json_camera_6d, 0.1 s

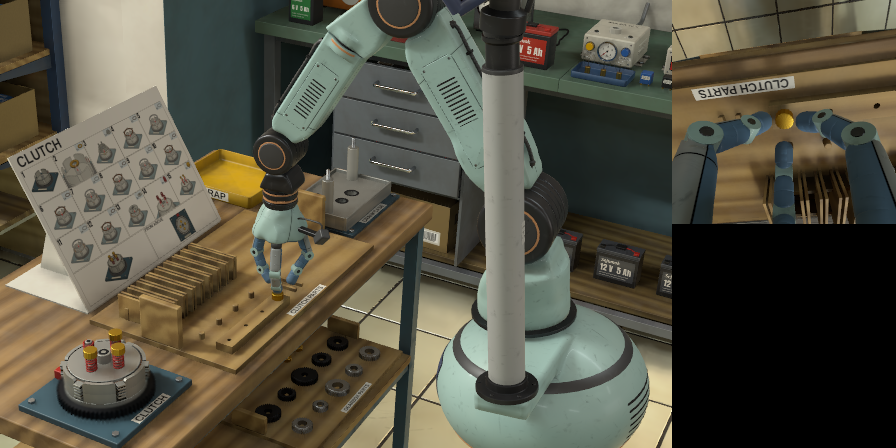R -99 97 1961, -3 89 46, -91 16 -38, 27, tips 0 -22 146, 18 11 146, -18 10 146. Base. Camera 1049, 3 -89 -46
{"arm": {"position": [-0.099, 0.097, 1.961], "rotation": [0.407, 0.431, -0.805, -0.913, 0.160, -0.376], "gripper": 0.027, "thumb": [0.000, -0.022, 0.146], "index": [0.018, 0.011, 0.146], "middle": [-0.018, 0.010, 0.146]}, "base": [0.000, 0.000, 0.000]}

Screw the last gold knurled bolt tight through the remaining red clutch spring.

{"arm": {"position": [-0.099, 0.097, 1.961], "rotation": [0.424, 0.429, -0.797, -0.905, 0.169, -0.391], "gripper": 0.026, "thumb": [0.000, -0.022, 0.146], "index": [0.019, 0.010, 0.146], "middle": [-0.018, 0.010, 0.146]}, "base": [0.000, 0.000, 0.000]}
